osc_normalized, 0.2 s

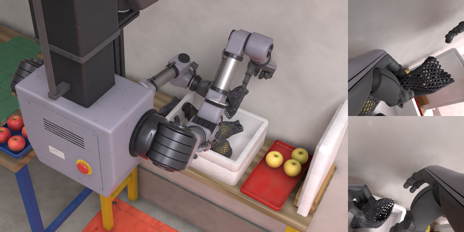R 616 -196 324, -10 17 -98, 99 -11 -12, 81, tips 15 -1 124, 25 94 126, 5 95 125, -11 40 66, -27 38 60. L 598 -133 197, -50 -86 -10, -85 46 26, 3, tips 15 -36 125, 21 -55 125, 5 -53 125, -11 -41 64, -27 -38 59. Base. Camera -654 -622 1376, 63 36 -69, 52 -85 3

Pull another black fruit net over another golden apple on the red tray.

[-0.034, -0.018, -0.055, 0.039, 0.002, -0.028, -0.85, -0.001, -0.030, 0.001, 0.007, 0.032, 0.000, 0.000, 0.033, 0.000, 0.000, 0.000, 0.000, 0.000, 0.000, 0.000, 0.004, -0.149, 0.001, 0.000, -0.017, -0.056, 1.00, 0.000, 0.000, 0.000, -0.001, 0.006, -0.001, 0.000, 0.000, 0.000, 0.000, 0.000, 0.000, 0.000, 0.000, 0.000, 0.000, 0.000, 0.000]
